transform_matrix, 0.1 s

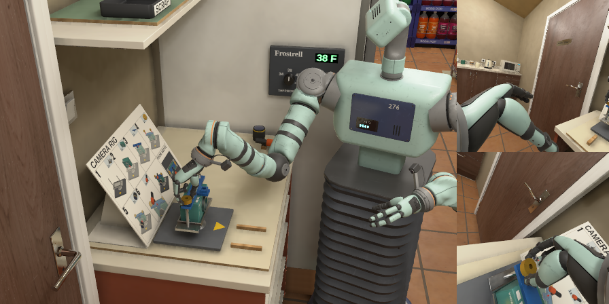R 580 -393 162, 0 0 -100, 75 -66 0, 10, tips 3 24 104, 22 55 105, 5 38 59. L 434 88 183, 26 -86 -45, -95 -16 -25, 81, tips 13 10 103, 18 -89 104, 3 -89 105. Base. Camera 1554 294 952, -76 -43 -48, -49 87 -1
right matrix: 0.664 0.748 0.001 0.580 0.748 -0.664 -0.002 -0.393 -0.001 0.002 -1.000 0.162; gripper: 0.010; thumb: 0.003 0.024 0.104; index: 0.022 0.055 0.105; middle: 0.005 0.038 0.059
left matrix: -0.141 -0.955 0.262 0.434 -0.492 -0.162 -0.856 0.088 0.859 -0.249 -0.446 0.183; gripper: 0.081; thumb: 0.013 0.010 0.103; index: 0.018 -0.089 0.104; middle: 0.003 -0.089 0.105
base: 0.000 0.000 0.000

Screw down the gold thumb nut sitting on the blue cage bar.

right matrix: 0.664 0.747 0.000 0.580 0.747 -0.664 -0.003 -0.393 -0.002 0.002 -1.000 0.162; gripper: 0.000; thumb: 0.013 0.030 0.103; index: 0.015 0.048 0.103
left matrix: -0.143 -0.954 0.263 0.434 -0.492 -0.162 -0.855 0.088 0.859 -0.251 -0.447 0.183
